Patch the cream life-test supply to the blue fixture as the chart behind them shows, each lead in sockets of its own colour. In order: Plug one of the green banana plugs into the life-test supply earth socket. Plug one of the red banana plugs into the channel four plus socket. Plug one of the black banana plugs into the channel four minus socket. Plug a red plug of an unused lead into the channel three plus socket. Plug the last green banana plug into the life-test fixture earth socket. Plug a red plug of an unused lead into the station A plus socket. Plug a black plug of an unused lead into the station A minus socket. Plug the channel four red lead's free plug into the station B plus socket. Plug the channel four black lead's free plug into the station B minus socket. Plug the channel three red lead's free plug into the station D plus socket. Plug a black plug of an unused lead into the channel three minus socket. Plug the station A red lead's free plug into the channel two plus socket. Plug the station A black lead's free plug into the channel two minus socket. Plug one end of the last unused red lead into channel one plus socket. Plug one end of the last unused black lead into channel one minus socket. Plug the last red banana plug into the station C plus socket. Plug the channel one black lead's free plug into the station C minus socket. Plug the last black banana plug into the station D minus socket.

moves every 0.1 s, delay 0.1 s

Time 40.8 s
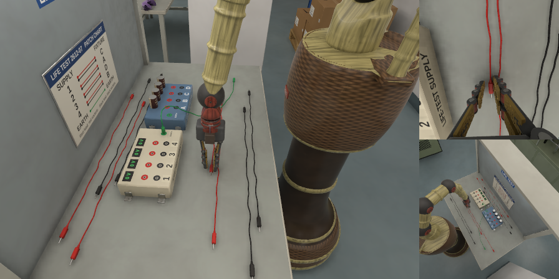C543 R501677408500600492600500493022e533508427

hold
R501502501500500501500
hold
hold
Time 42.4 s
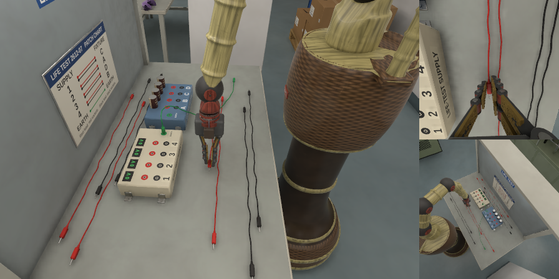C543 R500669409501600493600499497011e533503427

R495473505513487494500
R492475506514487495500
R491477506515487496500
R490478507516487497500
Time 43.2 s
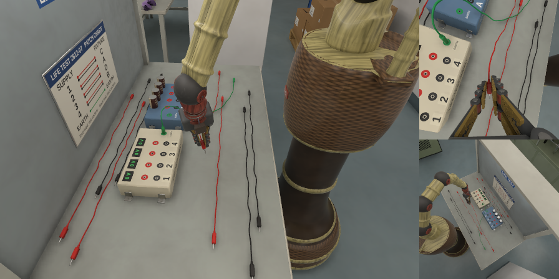C543 R493652413507593536595483527011e535496416

R488485507517488504500
R488486507516489505500
R488487506516489506500
R487488506515488507500
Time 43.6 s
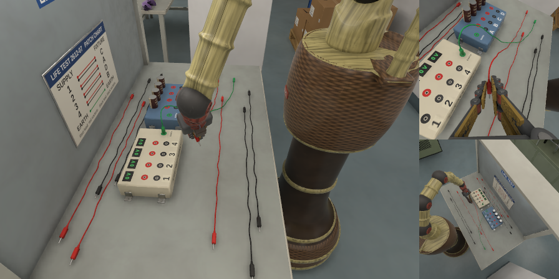C543 R488646416494583556591481538011e538499409

R487489507515488508500
R487489507514488509500
R486490506514488510500
R486491506513487511500
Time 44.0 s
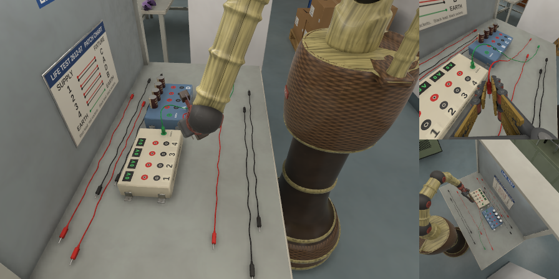C543 R482642418476568569585481549011e541503403

R486492506512487511500
R486493506511487511500
R485494506510487512500
R485495505509486513500
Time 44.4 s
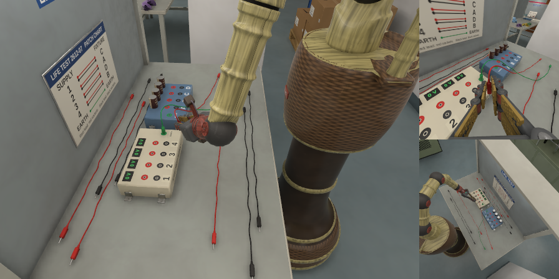C543 R476640420454551573578485560011e543509399

R484495505508486513500
R484497505507486513500
R483499505506485513500
R483502505505484513500
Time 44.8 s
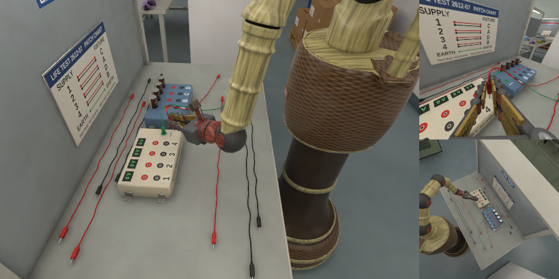C543 R469639422433533566568491573011e543516399

R484504504504485513500
R485507503504485513500
R486509502503485513500
R488512501501486510500
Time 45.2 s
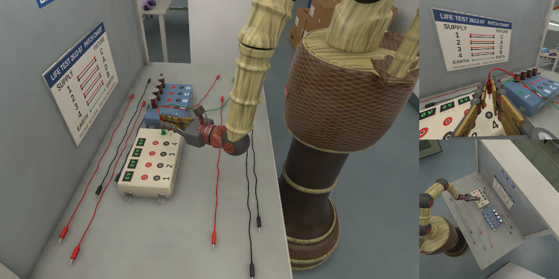C543 R462640423418518554554496584011e541527402

R490513501500489508500
R490516501500493505500
R491518502
R492516501
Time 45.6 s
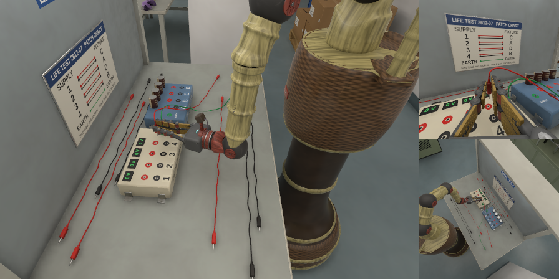C543 R456648424409506541541500591011e537539407

R496511501
R499505501
hold
hold
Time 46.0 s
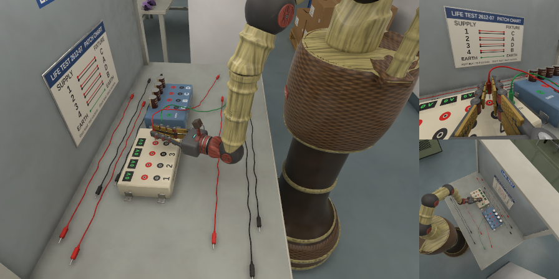C543 R454652424409506540541500591011e536545408

hold
hold
R501502500
R501505500500500501500
R501506500
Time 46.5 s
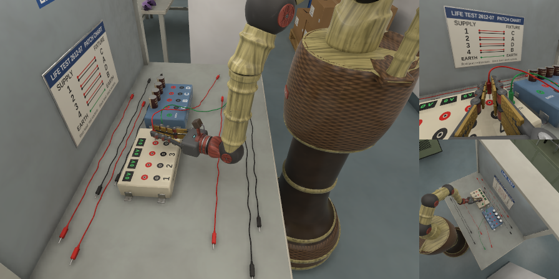C543 R454653424409507540541500591011e536546408

R500504500
R501503501
R501503501
R501503501
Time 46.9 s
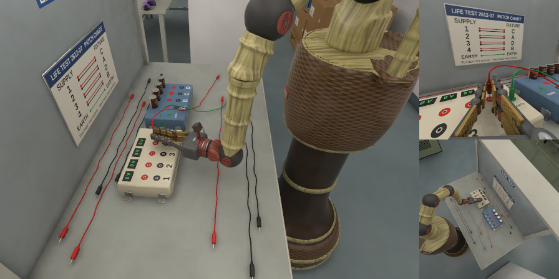C543 R454656423409506541541501591011e536549408

R501502501
hold
hold
hold
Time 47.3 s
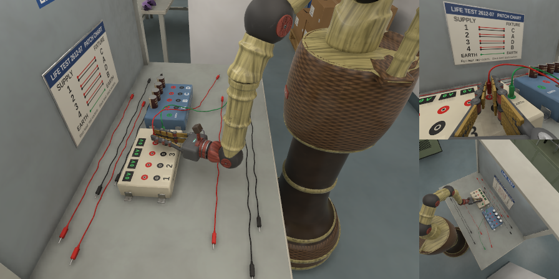C543 R454657424409506541541500591011e536551408

R501502501500500499500
R501506501
R501508501499500499500
R502508501
R502509501499500498500
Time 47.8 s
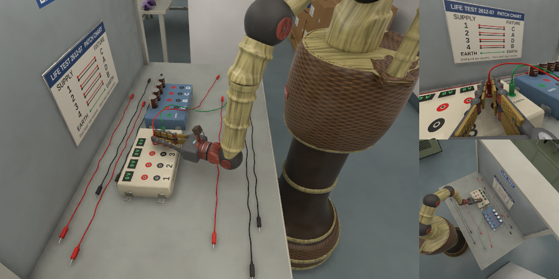C543 R454659424409506541541500591011e536552408

R502510502499500497500
R502510502
R502511502498499496500
R502512502
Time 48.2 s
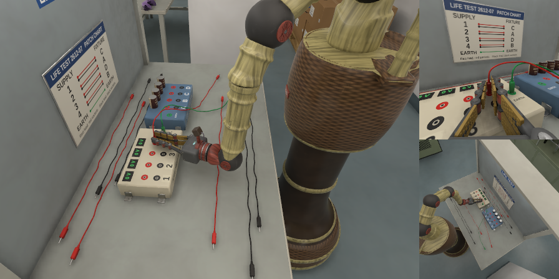C543 R454660424409506541541500591011e536554408

R502511502
R502507502499500497500
R502503501500500499500
R501499501
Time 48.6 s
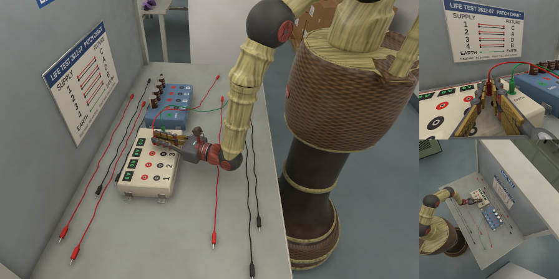C543 R454660424409506541541501591011e536554408

R501497501500499500500
R501496501
hold
hold
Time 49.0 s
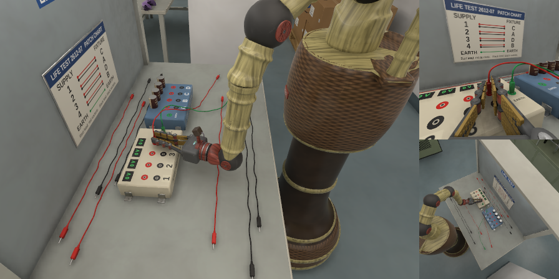C543 R454660424409506540541500591011e536553408

R501496501500500501511
hold
hold
hold
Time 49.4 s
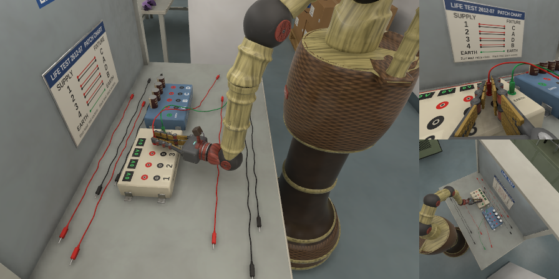C543 R454660424409506540541500591013e536553408

hold
hold
R505498499
R512497496
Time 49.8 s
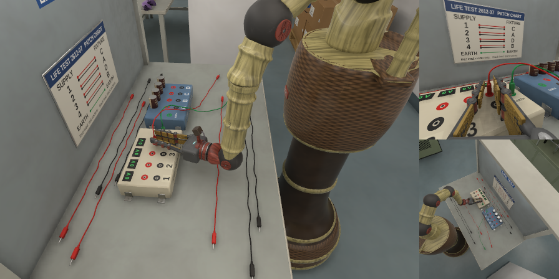C543 R454659424409505540541500591022e536553408

R522495492
R530493488
R535485486497502499500
R537475486492505496500
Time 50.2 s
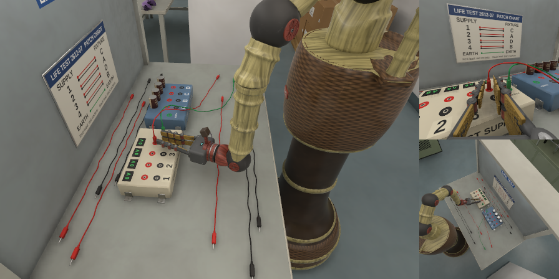C543 R462658420409506540540500592022e540551403

R536470481489508493500
R533474474487510491500
R528481467486510491500
R524487463485510492500
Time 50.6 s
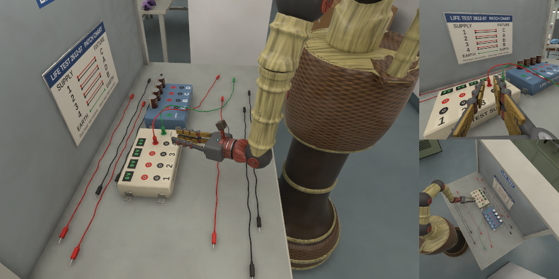C543 R475650413413517545547507588022e550532393

R522493463486510491500
R521496462486510491500
R520497463485510491500
R519497463485510491500
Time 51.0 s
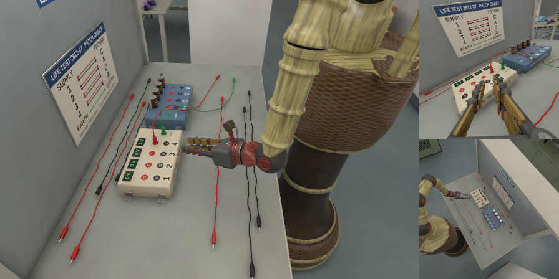C543 R486646396424540551561518577022e559518386

R519498464485510491500
R518499464485509491500
R518500465485509491500
R518501465485509490500
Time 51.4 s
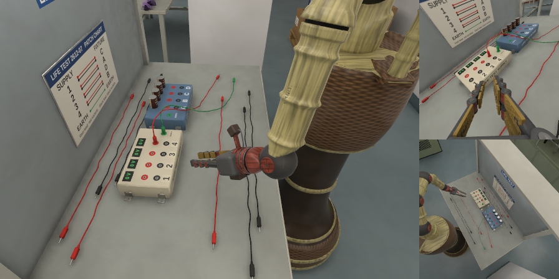C543 R494646381437559550574525563022e564510383

R518501465485510490500
R517501464485510491500
R517502464485509491500
R517502464485509491500
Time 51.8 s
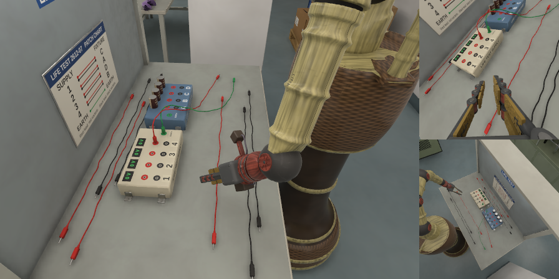C543 R502647366452576544585526547022e565504382

R518502464485509491500
R518503464485509491500
R518505463485509490500
R518505462485509490500
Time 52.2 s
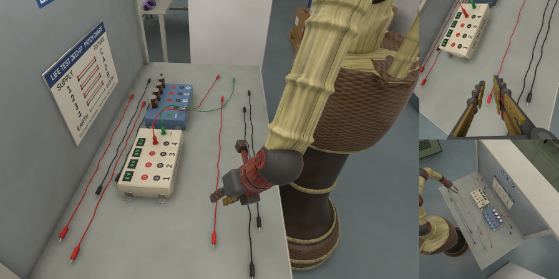C543 R509649351467589532592523530022e565502381

R518506461484509491500
R519507460484509491500
R519508460485509491500
R519509459485509491500
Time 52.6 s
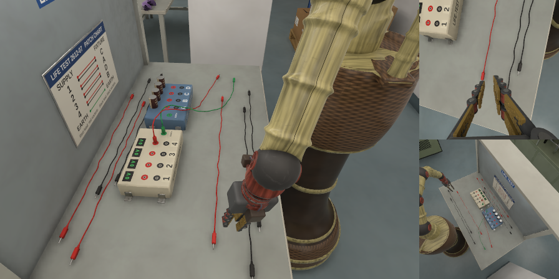C543 R517652335483597516598515514022e565502379

R519512462486508492500
R517514466488507493500
R514515471490506494500
R511517479492505495500
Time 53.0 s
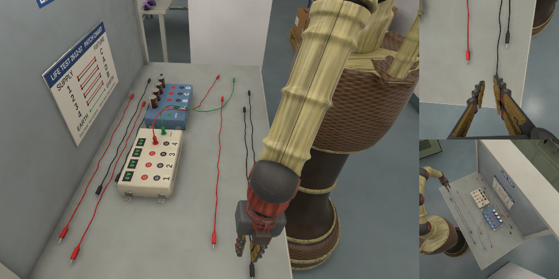C543 R525658319495600500600505500022e564507376

R507516487494503497500
R504513495
R502508499
hold
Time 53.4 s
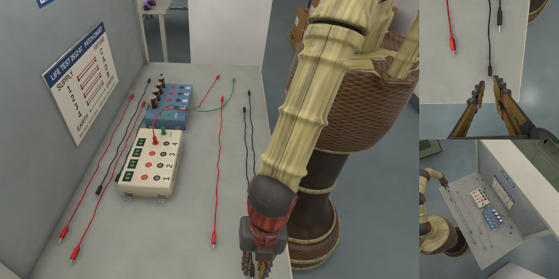C543 R528665312500600492600500495022e563514374

hold
hold
hold
R501499501
hold
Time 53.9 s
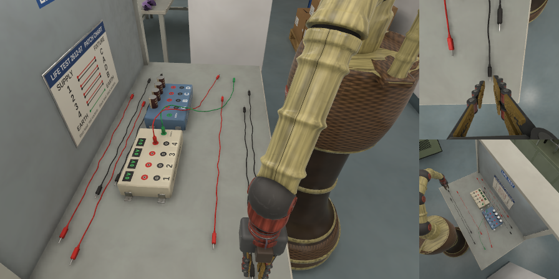C543 R528666312500600492600500495022e563514374

hold
hold
R502501509
R503506517500501500500
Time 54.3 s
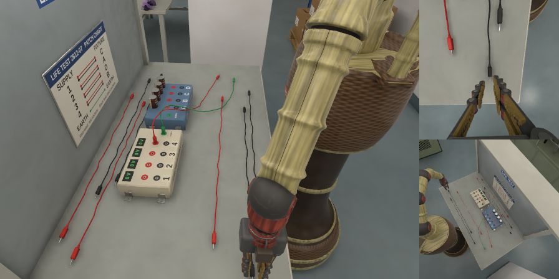C543 R528666312500600492600500496022e563515374

R504511519500502500500
R503514515
R503516511500501500500
R503515506
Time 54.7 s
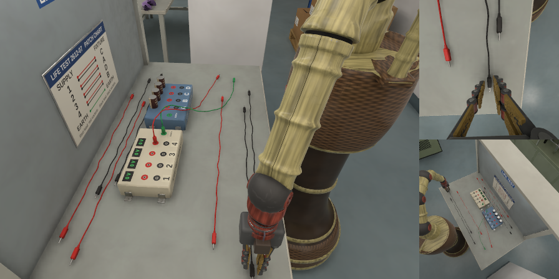C543 R529671318499600492600500494022e562516375

R502510502499501500500
R501506501
hold
R501501501
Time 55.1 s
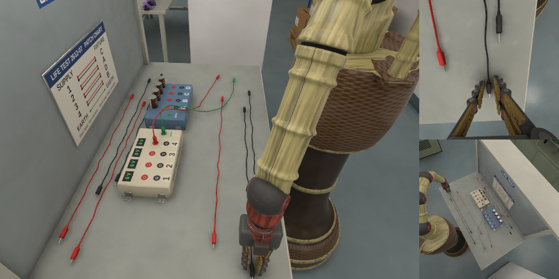C543 R529676320500600491600500493023e561519375

hold
hold
R501501501500500501500
hold
hold
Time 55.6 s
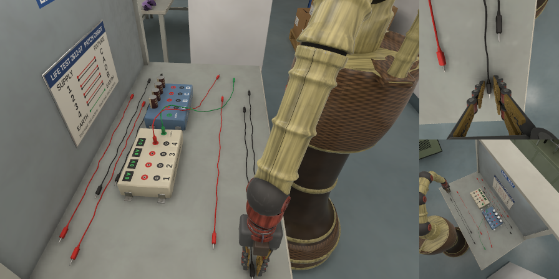C543 R529676320500600492600500492022e561520375

R501501501499500501478
hold
hold
R500501501500500500500
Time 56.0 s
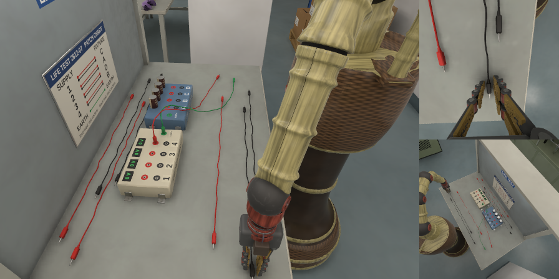C543 R529676320499600491600500492022e561520375

hold
R500501501
hold
hold
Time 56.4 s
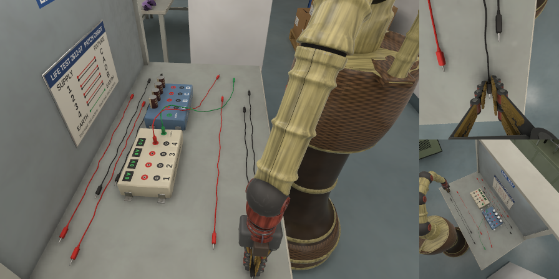C543 R529677320500600492600499492012e561520375

hold
hold
hold
hold
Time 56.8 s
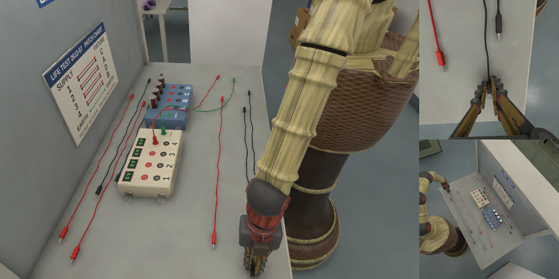C543 R529677320500600491600499492011e561520375

R500491503
R498481506500499501500
R495469512503497503500
R493464520507495504500
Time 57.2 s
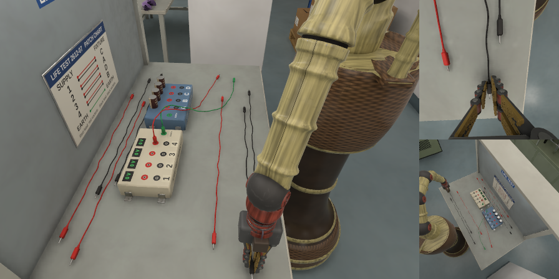C543 R529674321499600491600500493011e561517376

R489464528511493506500
R485468534514492508500
R482472537515491509500
R482476537515491509500
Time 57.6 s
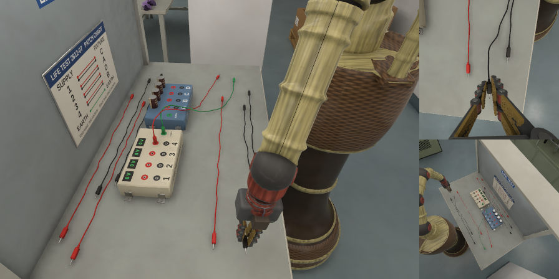C543 R523659333490599506599510505011e563505379

R483480537516491509500
R483482537516491510500
R483483536515491510500
R483484536515491509500
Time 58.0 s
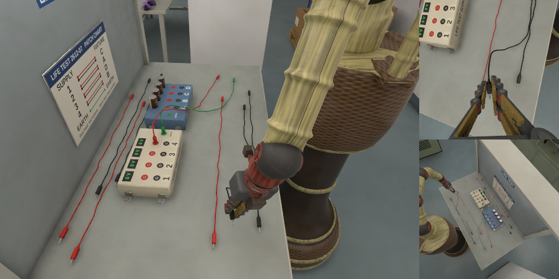C543 R515651348476594524596520521011e565500381

R483486536515491509500
R483487535515491509500
R484488535515491509500
R484489535515490510500
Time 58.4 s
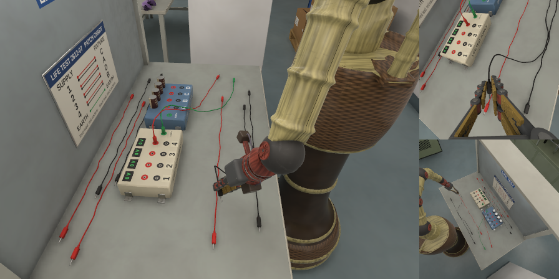C543 R508646362461584538589525537011e566499383

R484489534515490510500
R483490534515491509500
R483490534515491509500
R483492535515491509500
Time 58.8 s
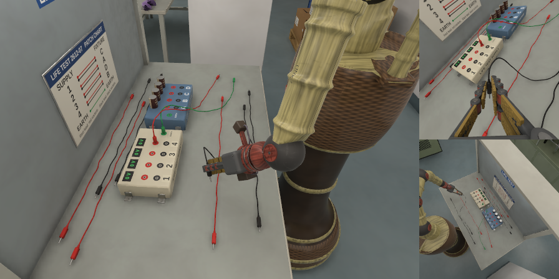C543 R501643376446569548580526554011e566501384

R483492535514490510500
R482492535514490510500
R482493535515490509500
R481493536515491509500
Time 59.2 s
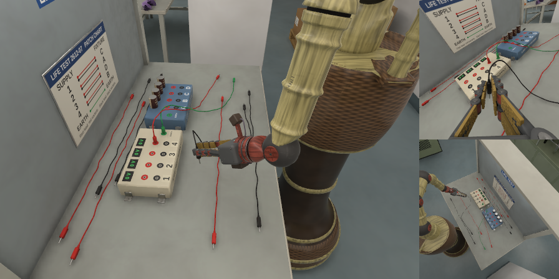C543 R493640390431551551568523569011e564506386

R480494537515491510500
R479495537514491510500
R478497538514490509500
R476499537514490509500
